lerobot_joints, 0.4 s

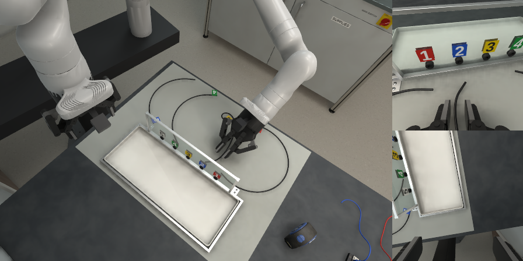R joints 8 34 -33 68 18 82 142, 533 -105 226, 0 0 -100, 0 -100 0, 85. L joints -20 77 -51 46 2 69 92, 728 163 36, -2 -74 -67, -100 1 1, 19. Camera 871 -153 711, -32 38 -87, 67 74 8
{"right_j1.pos": 8.0, "right_j2.pos": 34.2, "right_j3.pos": -32.5, "right_j4.pos": 68.2, "right_j5.pos": 17.8, "right_j6.pos": 82.2, "right_j7.pos": 141.7, "right_grip.pos": 100, "left_j1.pos": -19.9, "left_j2.pos": 76.9, "left_j3.pos": -51.1, "left_j4.pos": 45.6, "left_j5.pos": 1.6, "left_j6.pos": 68.9, "left_j7.pos": 92.3, "left_grip.pos": 22}

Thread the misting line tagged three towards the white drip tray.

{"right_j1.pos": 8.0, "right_j2.pos": 34.2, "right_j3.pos": -32.5, "right_j4.pos": 68.2, "right_j5.pos": 17.8, "right_j6.pos": 82.2, "right_j7.pos": 141.7, "right_grip.pos": 100, "left_j1.pos": -20.3, "left_j2.pos": 76.8, "left_j3.pos": -51.2, "left_j4.pos": 46.2, "left_j5.pos": 1.6, "left_j6.pos": 68.2, "left_j7.pos": 92.6, "left_grip.pos": 22}
